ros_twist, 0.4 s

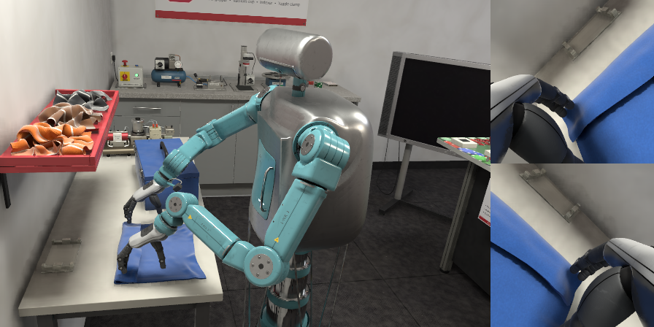R 479 -158 43, 0 0 -100, 100 -1 0, 89, tips 15 -5 124, 21 98 126, 4 98 126. L 478 108 43, 0 0 -100, -100 1 0, 89, tips 15 6 124, 22 -100 126, 4 -98 126. Base. Camera 441 1133 768, -21 -91 -37, -98 20 6

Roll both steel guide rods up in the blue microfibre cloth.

right_twist: {linear: {x: -0.041, y: 0.022, z: 0.014}, angular: {x: 0.00, y: 0.01, z: 0.16}}
right_gripper: {position: 0.091}
right_thumb: {thumb_x: 0.000, thumb_y: 0.003, thumb_z: 0.000}
right_index: {index_x: 0.000, index_y: 0.000, index_z: 0.000}
right_middle: {middle_x: 0.000, middle_y: 0.000, middle_z: 0.000}
left_twist: {linear: {x: -0.031, y: -0.028, z: 0.014}, angular: {x: -0.01, y: 0.01, z: -0.15}}
left_gripper: {position: 0.090}
left_thumb: {thumb_x: 0.000, thumb_y: 0.000, thumb_z: 0.000}
left_index: {index_x: 0.000, index_y: 0.000, index_z: 0.000}
left_middle: {middle_x: 0.000, middle_y: 0.000, middle_z: 0.000}
cmd_vel: {linear: {x: 0.000, y: 0.000}, angular: {z: 0.000}}
